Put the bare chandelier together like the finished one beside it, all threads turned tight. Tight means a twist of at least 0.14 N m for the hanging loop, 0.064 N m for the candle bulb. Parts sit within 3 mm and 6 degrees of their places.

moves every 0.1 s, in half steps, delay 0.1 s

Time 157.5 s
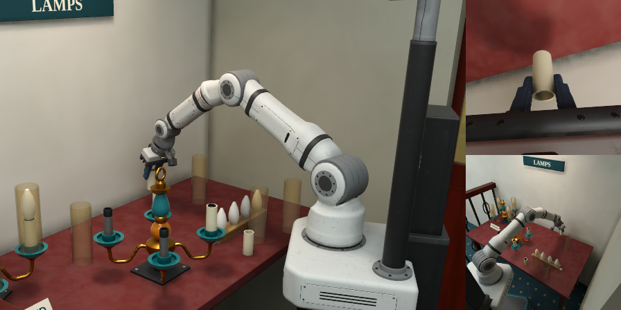C518 R436678731469588536424500435030e511579653

R490454404498498499500
R490454404500496500500
R491456402500496500500
R489458401498496499500
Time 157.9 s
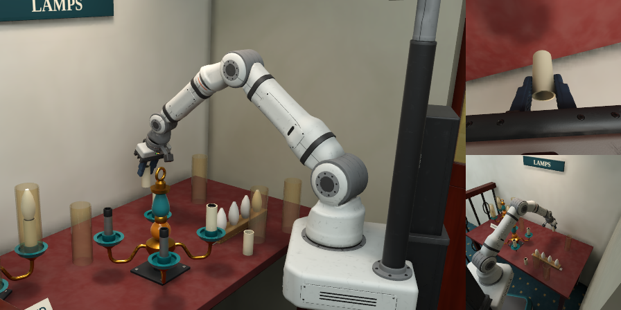C518 R434667707468588535426500433030e513561638

R489460401
R491460402500498500500
R491460402500496500500
R489462401
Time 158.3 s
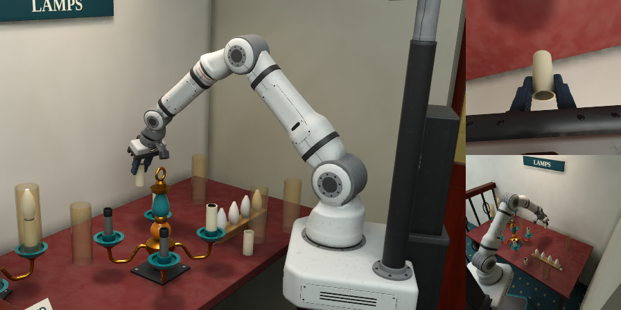C518 R432659689468588535427500431030e515553628

R489464401498496499500
R489464401
R490464399500496500500
R490466399
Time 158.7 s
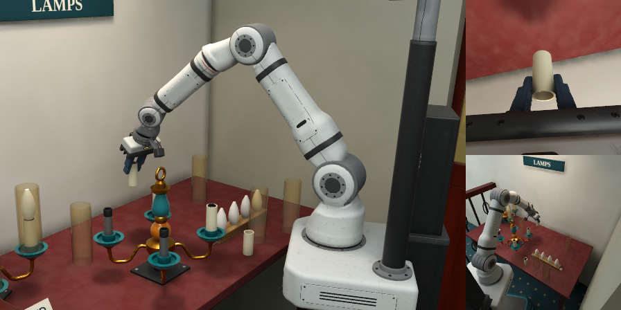C518 R430651667467588533429500429030e518545616

R490468399500496500500
R490468399
R488470399500496500500
R489472397
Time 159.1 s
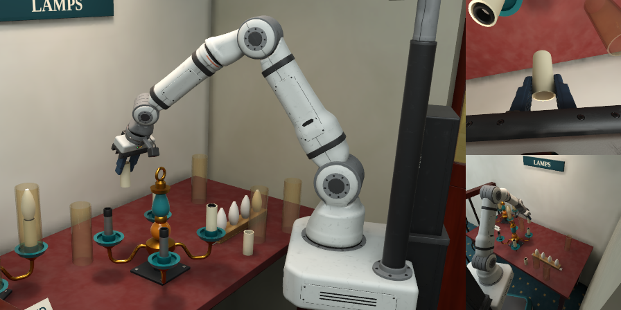C518 R428644646466588533431500428030e522540605

R489474397498496499500
R491478398498496499500
R490482399500496500500
R490490404500496500500
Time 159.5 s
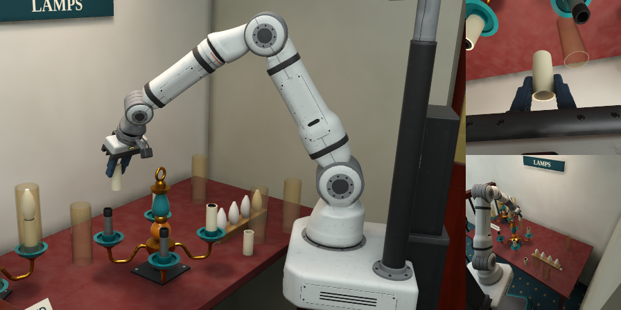C518 R426639623465588532433500426030e525537596

R491506424
R495516453500498500500
R497514480
hold
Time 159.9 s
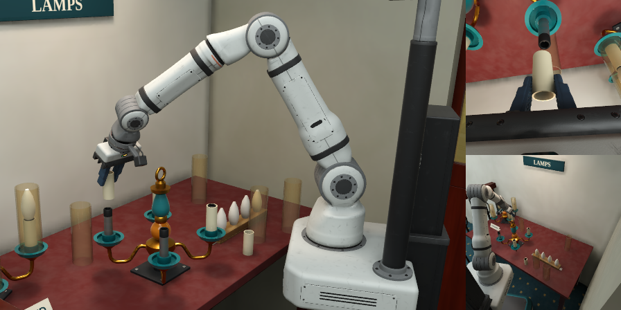C518 R425639607465588532434501425030e524537589

hold
hold
R500500500
R500502500
R499514502
